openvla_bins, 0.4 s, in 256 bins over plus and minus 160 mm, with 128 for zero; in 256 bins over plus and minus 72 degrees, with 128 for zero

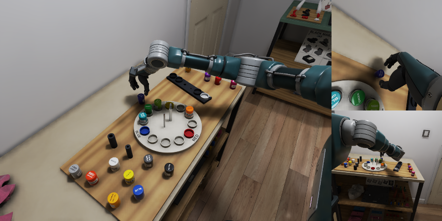R -107 -90 831, 2 71 71, -74 -47 49, 48, tips 15 15 124, 24 79 125, 7 78 125, -10 40 66, -22 39 59. Base. Camera 609, -1 -71 -71

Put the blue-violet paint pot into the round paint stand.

127 135 137 128 128 128 128 128 128 128 128 128 128 128 128 128 128 128 128 128 128 128 128 128 128
